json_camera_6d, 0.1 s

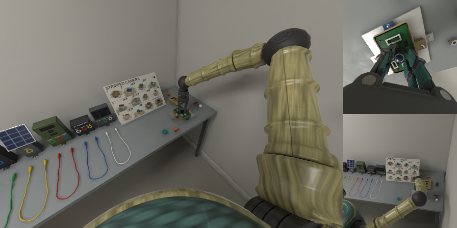R 89 -41 921, 0 75 67, 100 2 -3, 32. Base. Head -14 42. Camera 652, 0 -74 -67
{"arm": {"position": [0.089, -0.041, 0.921], "rotation": [0.041, -0.665, 0.746, 0.999, 0.024, -0.033], "gripper": 0.032}, "base": [0.000, 0.000, 0.000], "head": [-0.244, 0.732]}

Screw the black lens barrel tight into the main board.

{"arm": {"position": [0.089, -0.041, 0.922], "rotation": [-0.385, -0.613, 0.689, 0.923, -0.261, 0.284], "gripper": 0.032}, "base": [0.000, 0.000, 0.000], "head": [-0.243, 0.732]}
